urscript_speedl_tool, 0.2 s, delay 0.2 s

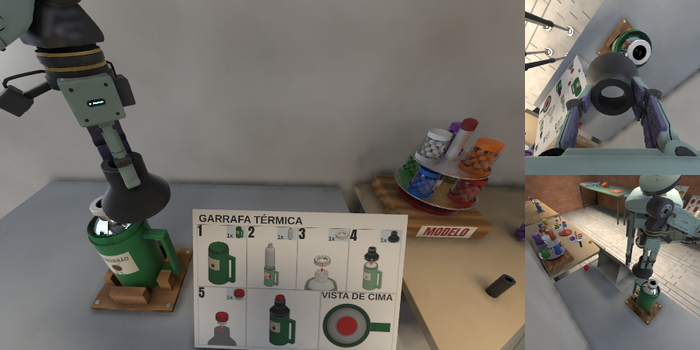R -230 201 300, -2 100 4, -65 -5 76, 58. Base. Camera 573, 0 59 81, 100 0 0

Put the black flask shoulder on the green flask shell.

speedl(in_tool([0.031, 0.037, 0.004, 0.00, 0.01, -0.09]), a=5)
rq_move(151)
set_base([0.000, 0.000, 0.00])
